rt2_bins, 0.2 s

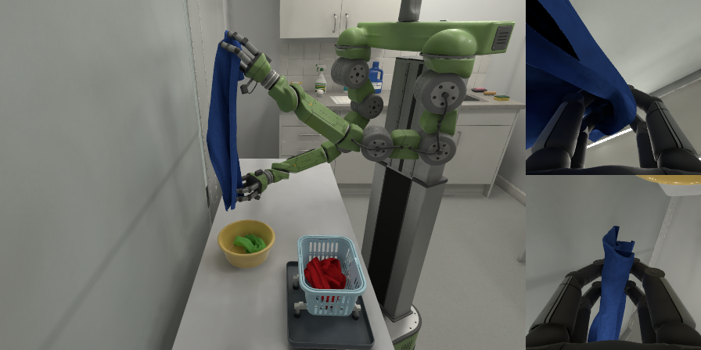R 603 -148 244, 94 34 0, -34 93 -16, 0, tips 19 -5 148, 18 9 148, -18 8 149, -18 -7 148. L 594 -135 763, 66 -35 66, 7 91 41, 0, tips 19 5 147, 18 -8 148, -18 -5 145, -18 7 148. Base. Camera 904 804 821, -36 -82 -45, -91 41 -2

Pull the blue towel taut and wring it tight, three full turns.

0 128 128 128 128 128 128 255 128 128 128 128 128 128 128 128 128 128 128 128 128 128 128 128 128 128 255 128 128 128 128 128 128 128 128 128 128 128 128 128 128 128
